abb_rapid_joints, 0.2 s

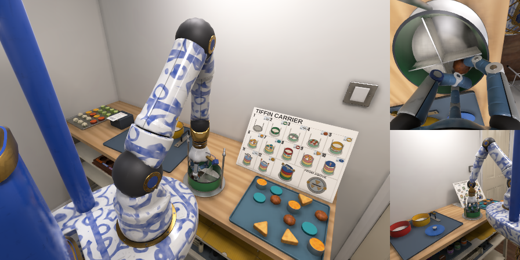R joints -11 34 16 130 -29 20 -101, 371 146 56, 0 0 -100, -89 46 0, 37, tips 0 23 117, 23 14 147, -25 15 147. Torso joints 580. Base. Camera -55 -352 648, 54 68 -50, 78 -63 0
MoveAbsJ [-10.6,33.6,16.5,130.1,-28.6,19.5,-100.6], vmax, fine, tool0;
g_MoveTo 37.1;
Set_thumb [0.0,23.2,116.6];
Set_index [23.0,13.8,147.0];
Set_middle [-25.3,15.3,147.4];
Set_torso [580.2];
Set_base [0.0,0.0,0.0];

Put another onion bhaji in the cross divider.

MoveAbsJ [-7.0,30.5,20.0,129.8,-26.5,23.3,-103.3], vmax, fine, tool0;
g_MoveTo 39.9;
Set_thumb [0.0,23.2,115.0];
Set_index [24.5,16.4,146.8];
Set_middle [-26.7,16.1,147.5];
